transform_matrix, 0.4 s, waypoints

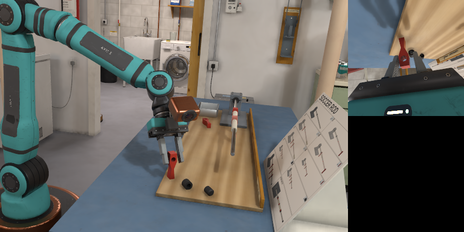R 680 -142 871, 35 -45 -82, 78 62 0, 37. Camera 880 -1003 1264, -22 93 -29, 97 25 6
matrix: -0.513 0.783 0.351 0.680 0.643 0.622 -0.447 -0.142 -0.568 -0.003 -0.823 0.871; gripper: 0.037

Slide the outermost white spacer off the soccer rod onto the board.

matrix: -0.512 0.785 0.350 0.680 0.644 0.620 -0.448 -0.143 -0.568 -0.004 -0.823 0.871; gripper: 0.046
